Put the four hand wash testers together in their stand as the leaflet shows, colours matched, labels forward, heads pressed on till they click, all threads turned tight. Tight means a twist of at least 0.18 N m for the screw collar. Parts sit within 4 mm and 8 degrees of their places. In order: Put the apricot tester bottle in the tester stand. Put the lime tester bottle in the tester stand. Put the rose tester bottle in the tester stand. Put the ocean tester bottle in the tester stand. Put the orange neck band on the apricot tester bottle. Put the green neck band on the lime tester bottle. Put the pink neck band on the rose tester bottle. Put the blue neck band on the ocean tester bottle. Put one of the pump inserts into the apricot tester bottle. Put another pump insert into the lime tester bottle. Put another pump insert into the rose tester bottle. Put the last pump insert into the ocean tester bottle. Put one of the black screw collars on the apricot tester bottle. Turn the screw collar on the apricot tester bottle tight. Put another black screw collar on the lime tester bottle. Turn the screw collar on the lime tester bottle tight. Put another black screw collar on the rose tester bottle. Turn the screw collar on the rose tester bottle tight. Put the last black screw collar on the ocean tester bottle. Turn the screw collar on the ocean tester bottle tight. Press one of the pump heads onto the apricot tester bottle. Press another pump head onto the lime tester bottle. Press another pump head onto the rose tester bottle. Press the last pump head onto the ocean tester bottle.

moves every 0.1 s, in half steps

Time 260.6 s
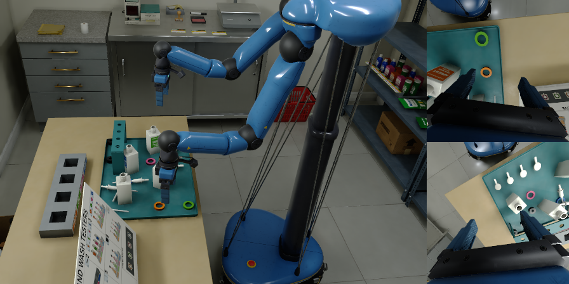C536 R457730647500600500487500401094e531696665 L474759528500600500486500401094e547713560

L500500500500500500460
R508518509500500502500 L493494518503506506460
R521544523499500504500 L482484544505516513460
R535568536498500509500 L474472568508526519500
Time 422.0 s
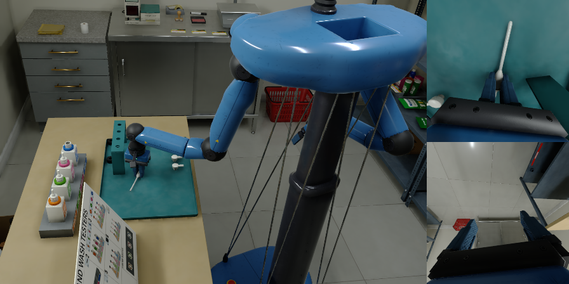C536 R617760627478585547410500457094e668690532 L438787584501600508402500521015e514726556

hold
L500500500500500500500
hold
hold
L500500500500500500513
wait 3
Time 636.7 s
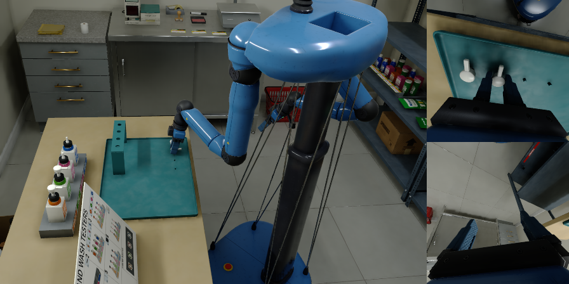C536 R582772673461585535433500426094e667703605 L471786628479598498513500401027e535741570

hold
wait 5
L498468500
L493438493500498500500
L471434467498488500500
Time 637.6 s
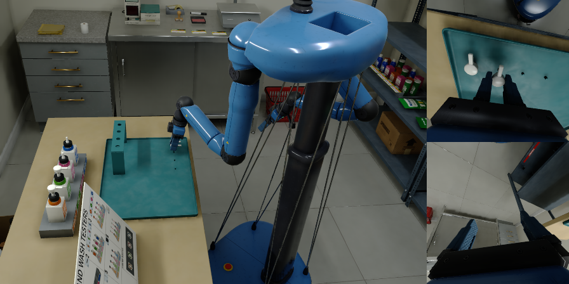C536 R582772673461585535433500426094e667703605 L470779628479598498513501401027e534741571

L450446438498480502500
L438460418496476503500
L433472405496472503500
L431478401496470503500
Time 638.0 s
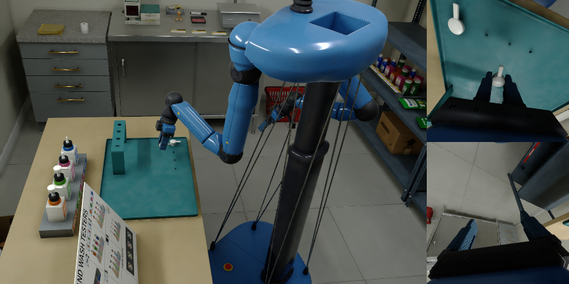C536 R582772673461585535433500426094e667703605 L459770614479597494528500404027e531741573

L431476401496472503500
L429474403496474503500
L428474408496476501500
L422472411496480499500
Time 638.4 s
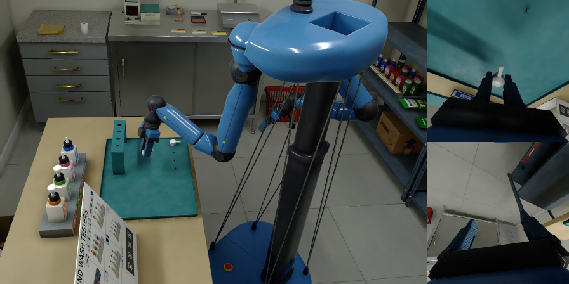C536 R582772673461585535433500426094e667703605 L444765592479597488547499412027e522740574

L417470416494486499500
L409470429496500499500
L399470448499512496500
L391468470505526495500
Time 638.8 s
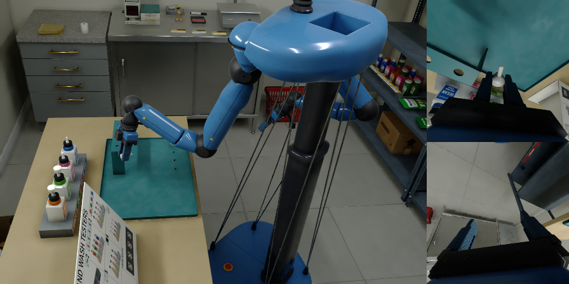C536 R582772673461585535433500426094e667703605 L425758575482597485552496414027e503735574

L385468485507538497500
L386466489508538499500
L388462486506532499500
L389458482502526500500
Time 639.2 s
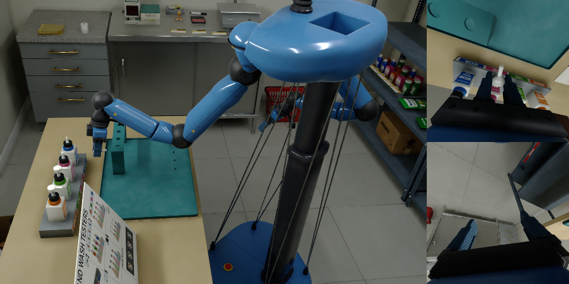C536 R582772673461585535433500426094e667703605 L397750571483598495526499403027e481723571

L392454479500520500500
L404454477500514502500
L417456479499512504500
L434470484499510504500
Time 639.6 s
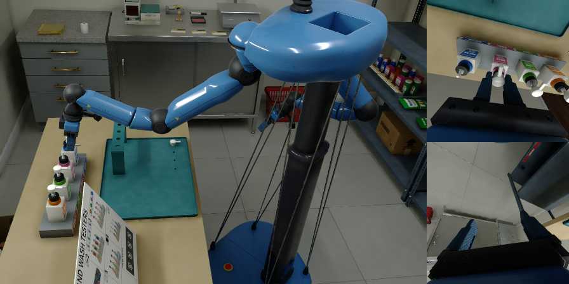C536 R582772673461585535433500426094e667703605 L377741566483598497515500401027e463705569

L451488487499506504500
L472506493
L492516500
L500514500
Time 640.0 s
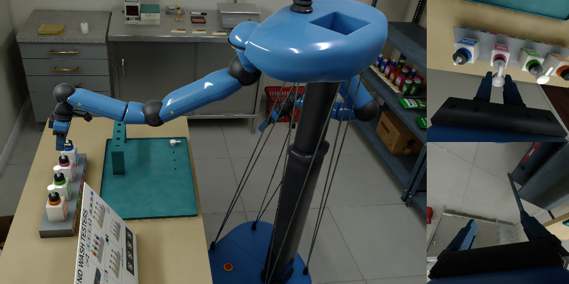C536 R582772673461585535433500426094e667703605 L369740564481598497511499401027e458699568

L500508502
hold
hold
hold
L500500498
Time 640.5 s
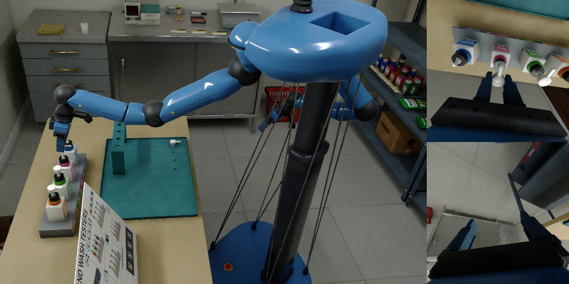C536 R582772673461585535433500426094e667703605 L369742564480598497511499401027e459699568

L501504496502502502500
L501504496
L501504496
L500504498
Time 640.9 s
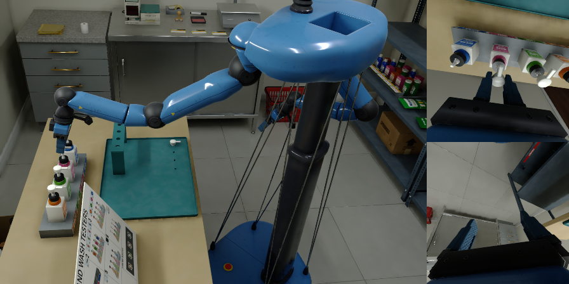C536 R582772673461585535433500426094e667703605 L369743563480598498510500401027e459700567

L500508500
L500510502
L502510502
L502510500
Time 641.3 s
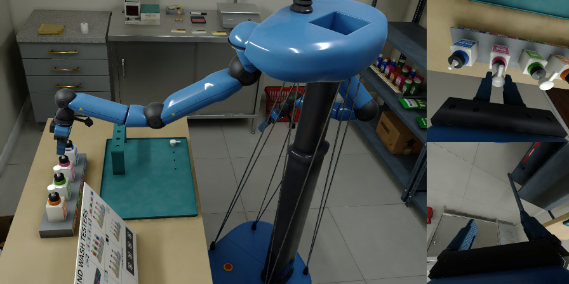C536 R582772673461585535433500426094e667703605 L369745563479598498510500401027e460700567

L500512500
L500514500
L500518500
L500522500
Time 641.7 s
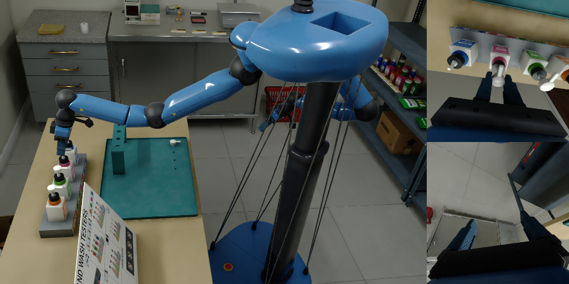C536 R582772673461585535433500426094e667703605 L369745563479598498510500401027e460700567

L500526500
L500526500
hold
L500514500
L500510500
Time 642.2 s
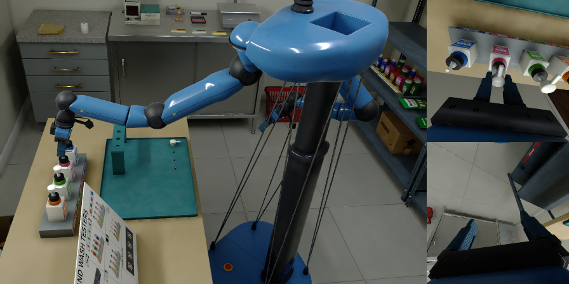C536 R582772673461585535433500426094e667703605 L369747563479598498510500401027e460701567

L500506500
L500502500
L500500500
hold
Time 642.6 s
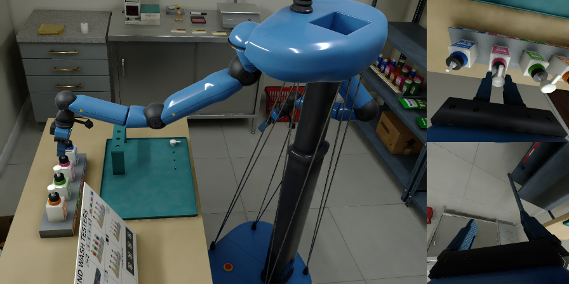C536 R582772673461585535433500426094e667703605 L369747563480598498510500401027e460701567

hold
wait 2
L502500498
hold
hold
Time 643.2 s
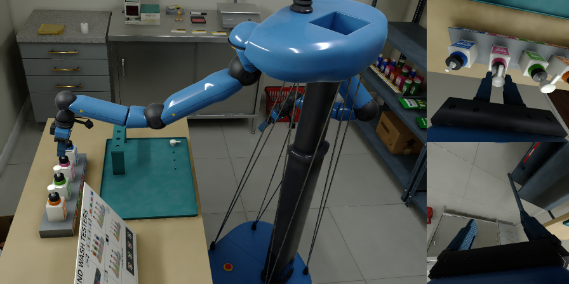C536 R582772673461585535433500426094e667703605 L369747563480598498510500401027e460701567

L500500500
hold
L500500500500500500513
hold
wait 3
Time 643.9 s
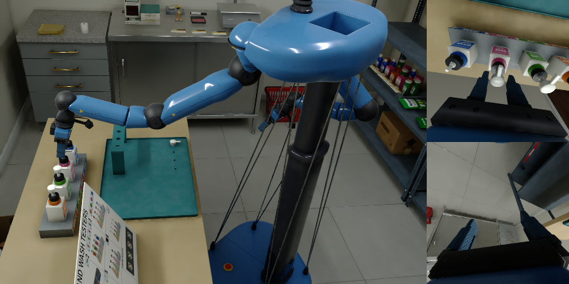C536 R582772673461585535433500426094e667703605 L369747563480598498510500401040e460701567

hold
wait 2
L500476500500500500508
L501456504
L512454522501502496500
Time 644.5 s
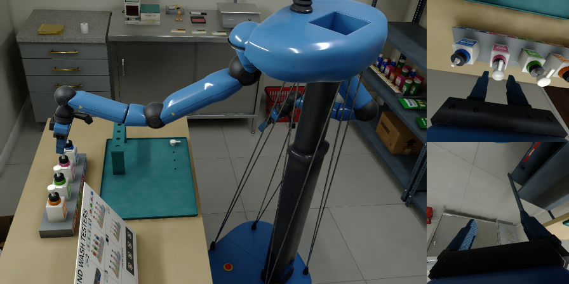C536 R582772673461585535433500426094e667703605 L369741564480598498510500401045e459700567

L526468542500504492500
L542494563500504490500
L555522579500504488500
L565534586499504486500
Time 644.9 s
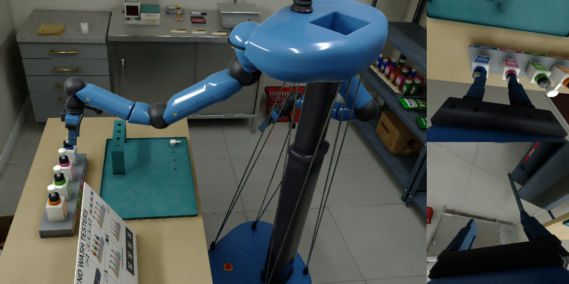C536 R582772673461585535433500426094e667703605 L380741579488599499507500400048e462704573

L571534584498500488500
L577532583497496493500
L580528579497494496500
L582522578498490502500
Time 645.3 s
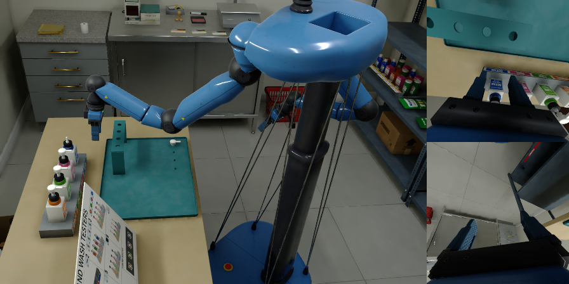C536 R582772673461585535433500426094e667703605 L397748597492600496510497401048e473715582

L584518578500488510500
L585518574501488514500
L588518569503488514500
L591518564502486512500
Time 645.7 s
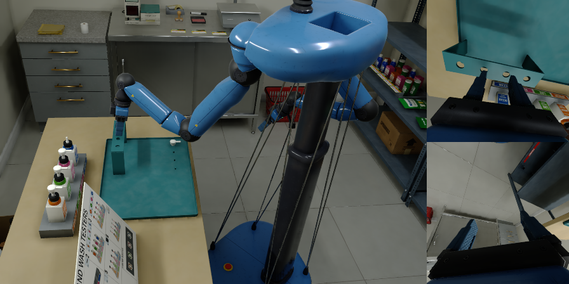C536 R582772673461585535433500426094e667703605 L414751612483598496519499402048e491728587

L595520560500486510500
L596524557499490506500
L598528555501494504500
L597532553500498502500
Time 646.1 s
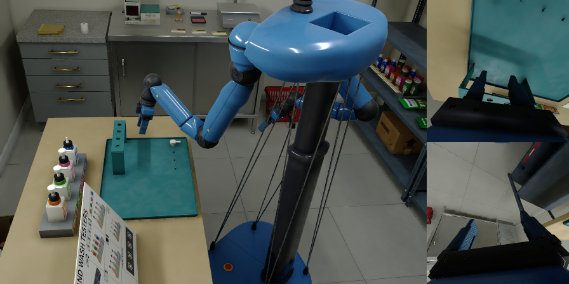C536 R582772673461585535433500426094e667703605 L438757626477597494527500404048e508735588

L599532551
L597530553500506498500
L596530555499514496500
L587530551501516496500
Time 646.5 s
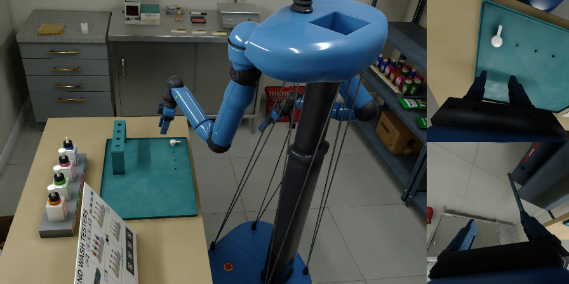C536 R582772673461585535433500426094e667703605 L460764638477597495521499402048e521738586

L575528543503516495500
L553534531504512497500
L532540518502508498500
L514536508
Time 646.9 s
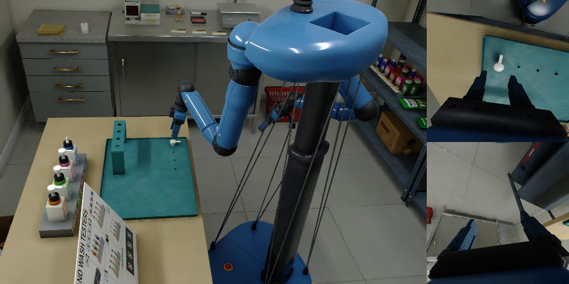C536 R582772673461585535433500426094e667703605 L471772643478598498513500401048e526740583

L500524502
L498514500
L500506500
hold
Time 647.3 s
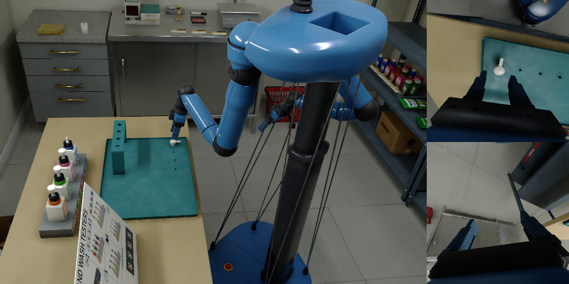C536 R582772673461585535433500426094e667703605 L470775644479598498513501401048e527740582

hold
L498514498
L495528497
L495534497
